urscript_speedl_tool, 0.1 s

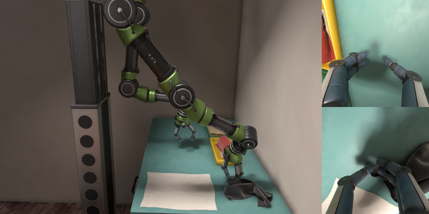R 320 674 1111, 1 100 -1, 63 -2 -78, 7, tips 0 -13 145, 12 11 147, -12 11 146. L 145 627 1455, 24 97 -1, -97 24 5, 39, tips 0 29 145, 12 -27 147, -12 -28 147. Base. Camera 1491, 0 28 96, 100 1 0

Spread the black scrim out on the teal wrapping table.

speedl(in_tool([-0.002, 0.006, 0.001, 0.00, 0.00, 0.00]), a=5) # right
rq_move(255) # right
set_thumb([0.000, 0.018, -0.003]) # right
set_index([0.000, -0.016, 0.000]) # right
set_middle([0.000, -0.014, 0.000]) # right
speedl(in_tool([0.000, 0.000, 0.000, 0.00, 0.00, 0.00]), a=5) # left
rq_move(177) # left
set_thumb([0.000, 0.000, 0.000]) # left
set_index([0.000, 0.000, 0.000]) # left
set_middle([0.000, 0.000, 0.000]) # left
set_base([0.000, 0.000, 0.00])
